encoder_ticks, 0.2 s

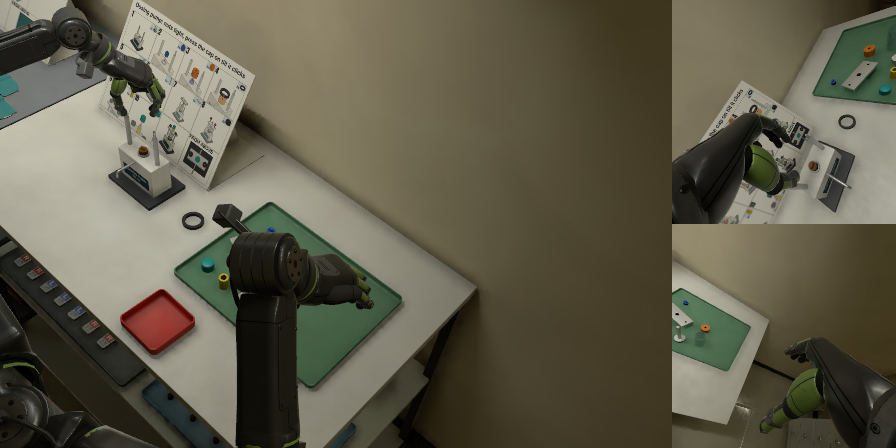R joints 103 64 -50 107 -95 110 -141, 418 -324 1227, 0 0 -100, 100 0 0, 96, tips 15 -12 123, 21 106 124, 4 106 125, -13 107 122, -28 104 102. L joints 85 68 -72 82 95 -67 -15, 548 404 1023, 0 0 -100, -90 44 0, 44, tips 15 -17 124, 24 -77 125, 6 -76 125, -10 -40 66, -21 -39 59. Torso joints 405. Base. Camera 9 -709 2017, 50 46 -74, 75 -65 11
3216,2774,1474,3266,964,3295,441,96,15,-12,123,21,106,124,4,106,125,-13,107,122,-28,104,102,3014,2822,1227,2976,3126,1289,1883,44,15,-17,124,24,-77,125,6,-76,125,-10,-40,66,-21,-39,59,405,0,0,2048

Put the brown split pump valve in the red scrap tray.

3216,2774,1473,3266,963,3295,441,96,15,-12,123,21,106,124,4,106,125,-13,107,122,-28,104,102,2979,2829,1224,2984,3127,1329,1876,34,15,-22,124,24,-72,125,6,-71,125,-10,-40,66,-21,-40,59,404,0,0,2048
